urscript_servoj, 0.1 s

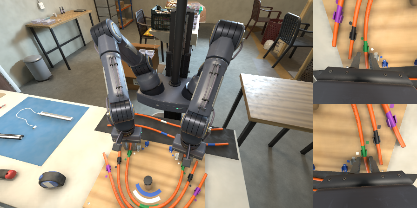R joints -9 44 6 85 -28 59 21, 528 -121 25, 0 0 -100, 15 -99 0, 26. L joints -26 46 -21 84 -6 55 4, 531 117 26, 0 0 -100, -18 -98 0, 26. Torso joints 398. Base. Camera 833 71 599, -71 -17 -68, -22 97 -1
servoj([-0.1519, 0.7663, 0.1043, 1.4870, -0.4933, 1.0308, 0.3695]) # right
rq_move(194) # right
servoj([-0.4560, 0.8012, -0.3628, 1.4730, -0.1028, 0.9658, 0.0728]) # left
rq_move(194) # left
set_torso([0.398])
set_base([0.000, 0.000, 0.0000])

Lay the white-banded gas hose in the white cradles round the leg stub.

servoj([-0.1559, 0.7505, 0.1102, 1.4807, -0.4881, 1.0544, 0.3582]) # right
servoj([-0.4635, 0.7841, -0.3630, 1.4694, -0.1061, 0.9878, 0.0715]) # left
set_base([0.000, 0.000, -0.0003])
